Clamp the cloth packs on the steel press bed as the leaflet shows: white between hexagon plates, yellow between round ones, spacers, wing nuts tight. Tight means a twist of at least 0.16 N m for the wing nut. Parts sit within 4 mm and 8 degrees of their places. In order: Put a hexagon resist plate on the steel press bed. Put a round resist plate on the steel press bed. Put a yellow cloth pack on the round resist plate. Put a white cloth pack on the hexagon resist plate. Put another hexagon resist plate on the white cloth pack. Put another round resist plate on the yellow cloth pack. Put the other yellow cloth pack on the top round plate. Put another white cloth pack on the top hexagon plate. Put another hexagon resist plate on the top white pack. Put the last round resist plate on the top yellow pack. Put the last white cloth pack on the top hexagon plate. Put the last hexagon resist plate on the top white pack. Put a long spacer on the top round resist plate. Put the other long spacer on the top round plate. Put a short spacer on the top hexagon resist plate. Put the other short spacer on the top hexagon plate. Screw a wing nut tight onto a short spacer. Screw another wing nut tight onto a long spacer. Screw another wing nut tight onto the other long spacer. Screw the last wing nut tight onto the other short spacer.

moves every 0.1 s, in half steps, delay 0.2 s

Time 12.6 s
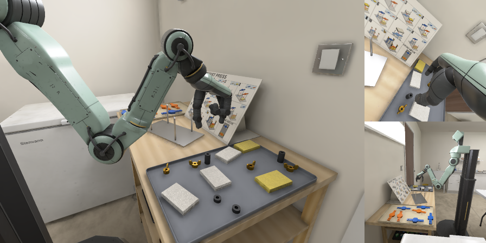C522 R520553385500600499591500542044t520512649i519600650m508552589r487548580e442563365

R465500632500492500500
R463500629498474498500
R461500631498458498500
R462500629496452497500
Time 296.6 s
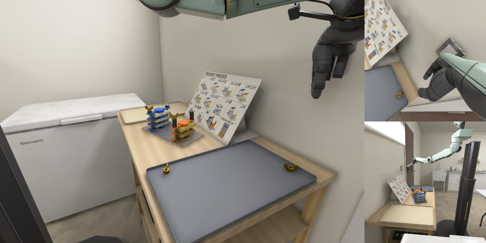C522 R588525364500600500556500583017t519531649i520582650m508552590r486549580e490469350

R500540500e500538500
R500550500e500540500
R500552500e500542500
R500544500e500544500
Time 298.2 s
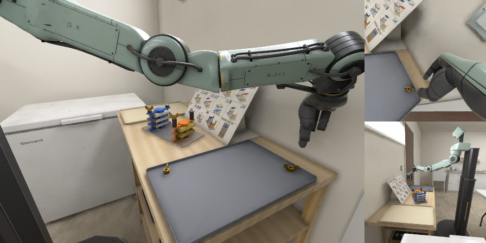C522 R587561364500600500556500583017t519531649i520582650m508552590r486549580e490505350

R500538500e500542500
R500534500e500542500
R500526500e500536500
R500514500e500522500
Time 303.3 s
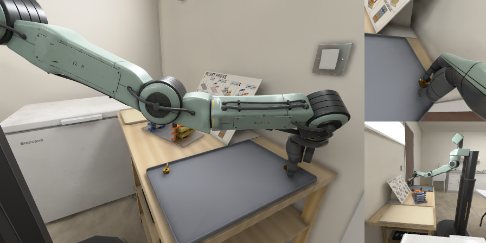C522 R583587363500600501554499584017t519531649i520582650m508552590r486549580e487526349

Rt500505500
Rt500504500i501493500
Rt500504500i501493500
Rt500504500i501492499
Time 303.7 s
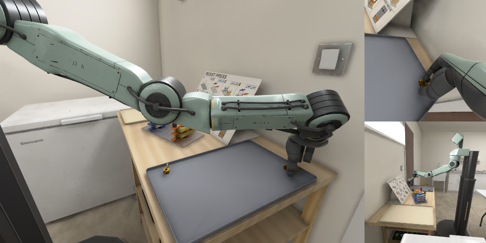C522 R583587364500600501553499584011t520535649i520578651m508552590r486549580e487526349

Rt500504500i501491499
Rt500500499i501495499
Rt500504499i501492498m500500498r500500499
Rt500506498i501491497m500499496r500500496
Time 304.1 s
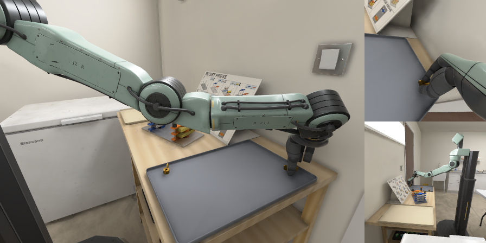C522 R583587364500600501553499584005t520538649i521574651m508552590r486549580e487526349

Rt501507498
Rt501508498i501492498m500500496r500500496
Rt501507498m500500496r500500497
Rm500500496r500500497
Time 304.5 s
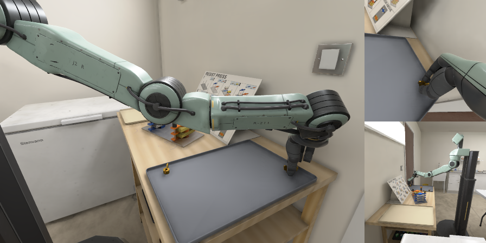C522 R583587363500600501554499584005t519538648i521573651m508552587r486549577e487526349

Rm500500496r500501497
R500486500t501506499m500500496r500501497
R500458500
R500442500m500501498r500501498
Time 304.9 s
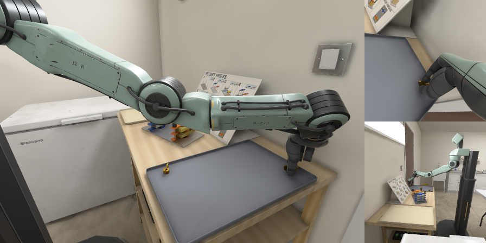C522 R583587363500600501554499584004t519538648i521572651m508552581r486549572e487526349

R500448500
R500466500
R500484500
hold
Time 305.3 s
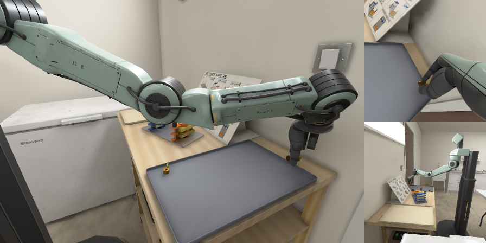C522 R583577363500600500554500584005t519538649i521572651m508553579r486550570e487526349

hold
B499500500
B492500500
B480500500
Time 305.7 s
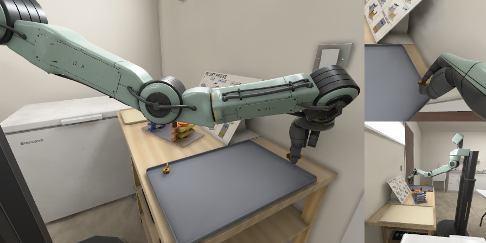C522 R583575363500600500554500584005t519538649i521572651m508553579r486550570e487525349

B467500500
B457500500
B452500500
Rt502508498i501494498m500500499 B451500500
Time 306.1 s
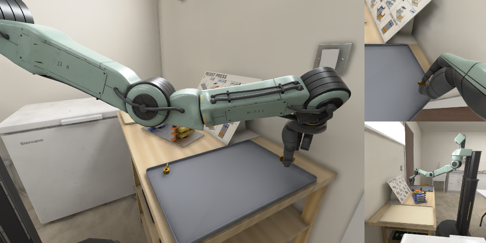C522 R574576359500600500553500585005t519538649i521572651m508553579r486550570e480525346

B455500500
B463500500
B476500500
B489500500
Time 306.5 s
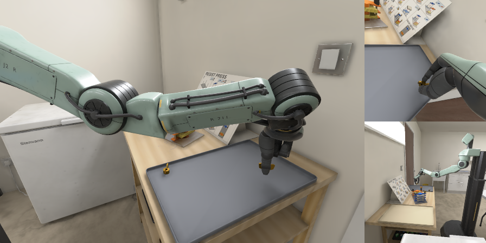C522 R555575350500600501553499585005t520538649i521572651m508553578r486550570e461525337

hold
hold
hold
R498496500
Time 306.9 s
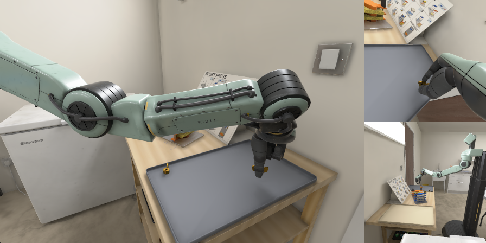C522 R551575348500600501553499585005t520538649i521572651m508553578r486550570e455526334

hold
hold
hold
R489488522500498500500
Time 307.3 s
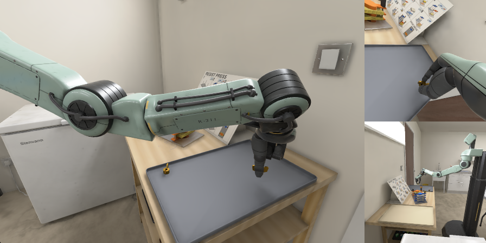C522 R551575348500600500553500585005t520538649i521572651m508553578r486550570e455525334

R476474548500496500500
R464472578500494500500
R457474601500494500500
R453474611500492502500
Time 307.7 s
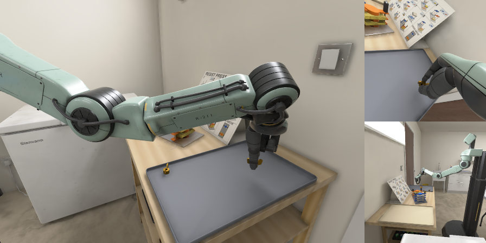C522 R548572355500600500552499586005t520538649i521572651m508553578r486550570e453529337

R451472610500492502500
R449472610500492502500
R449472610500492502500
R450472612502492502500
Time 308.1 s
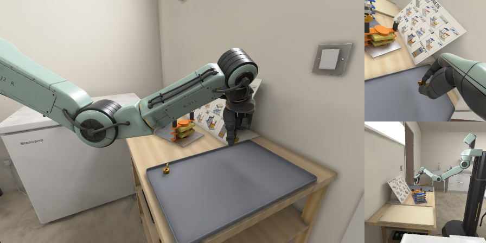C522 R537566379501600500547500588005t520538649i521572651m508553578r486550570e448539349

R450474612502492502500
R451472610500492500500
R449472608500492500500
R449478610502492502500
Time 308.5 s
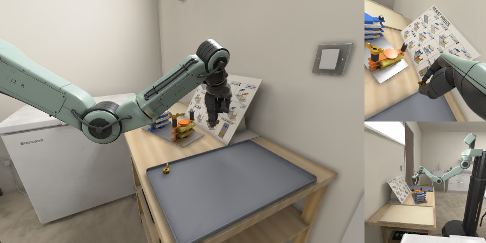C522 R526560404500600500542500591005t520538649i521572651m508553578r486550570e444543361

R451484610502492502500
R455492601500494500500
R460498588500494500500
R470502565
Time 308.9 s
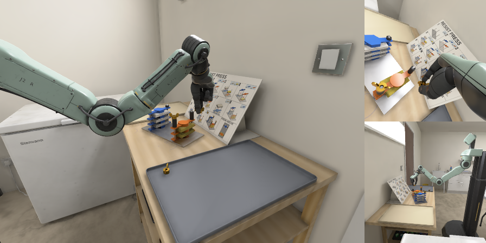C522 R516556425500600500537500593005t520538649i521572651m508553578r486550570e440544373

R481502543502496500500
R490502520
R496500507
hold
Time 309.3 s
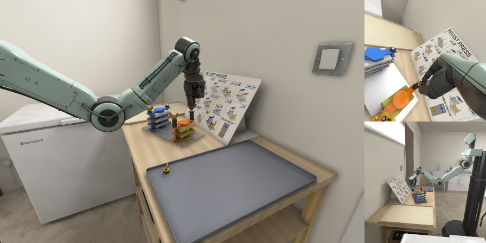C522 R509556440500600499534501594005t520538649i521572651m508553578r486550570e437544381

hold
R500500500
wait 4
R500502500
R500504500
R500506500
R500508500
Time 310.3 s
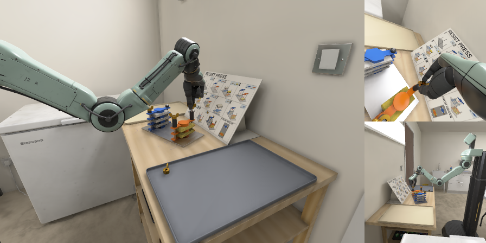C522 R508556441500600500533500594005t520538649i521572651m508553578r486550570e437545382

R500508500
R500506500
hold
R498502500
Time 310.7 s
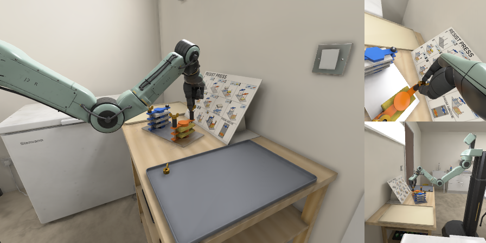C522 R508558441500600500533500594005t520538649i521572651m508553578r486550570e436545381

hold
hold
R500500500500526500500
R500500500500554500500
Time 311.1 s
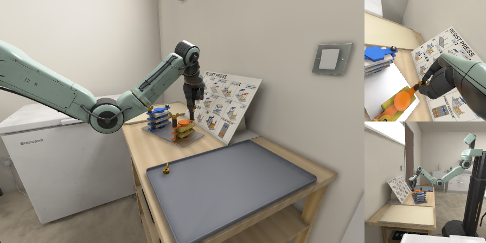C522 R508558441500600500533500594005t520538649i521573651m508553578r486550570e436546381

R498500500500572500500
R500500500500582500500
R500500500498574498500t504508498
R500500500498556498500
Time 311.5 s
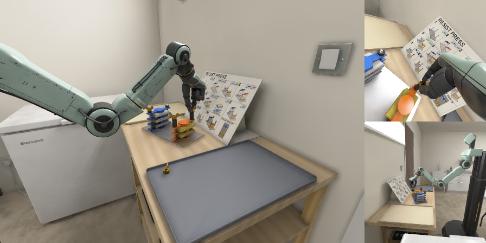C522 R508558441499600500558500582005t519539648i521573651m508553578r486550570e430550383

R500500500498532500500
hold
R500500500500502500500
hold
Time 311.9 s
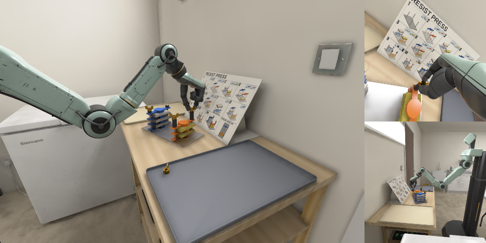C522 R508558441500600500590500543005t520539648i521573651m508553578r486550570e425553387

hold
R499498496498496500500t502506499i501494499
R497498495500494500500t501502500i500498500
R498496502500492500500t500499500i500499500
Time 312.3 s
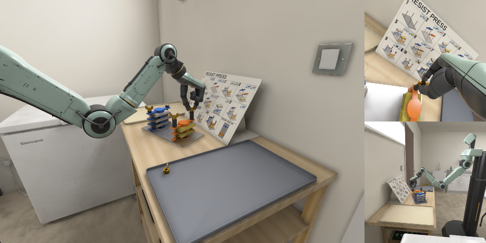C522 R508558441500600500590500543005t520539648i521573651m508553578r486550570e425553387

R498496510500492500500i500500499
R500498518500494500500t500498500
R503498527500492500500i500501500
R510498531500492500500t500498500i499503500
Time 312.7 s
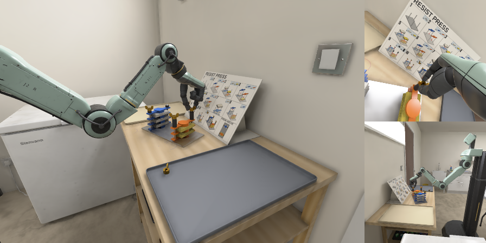C522 R508558442500600500588500548006t520538649i521574651m508553578r486550570e426553387

R518498530500494500500t500495500i499507500m500500502r500499502
R529498526500494500500t501492499i499509499r500498506
R537500518500492498500t501493499i499508500m500499509r500499507
R536500501502492498500i499505500m500499507r500499506
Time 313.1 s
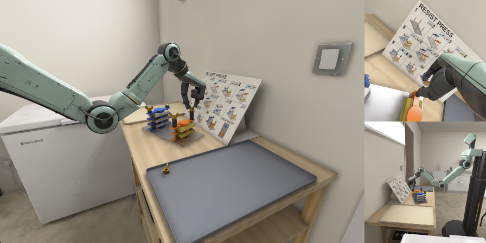C522 R510557448500600500585501552015t519530649i521577650m508553578r486550570e428549390

R531500486502492500500t499501499m500501505r500500504
R524500472500492498500t497503499m500500503
R516502460500494498500t492505499m500500503r500500502
R501502455500492500500m500500503
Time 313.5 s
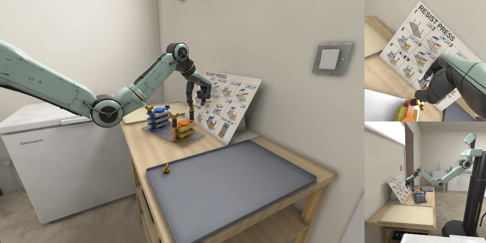C522 R516557450499600500582501557029t526521649i520585650m508552586r486548578e432545390

R486504460500492500500t489499500
R473506474500492500500t490494501
R461504490500490500500t494494501
R462502506500492500500t498494501
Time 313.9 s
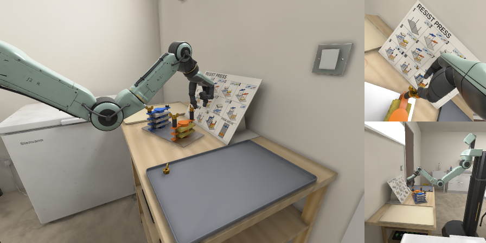C522 R517557442500600500579500561019t520531647i520585650m508552589r486548580e433547386

R467502520498492502500t501495501
R478500530498492502500t503496501
R490500537500492500500t505497501
R505500536502494500500t506499501
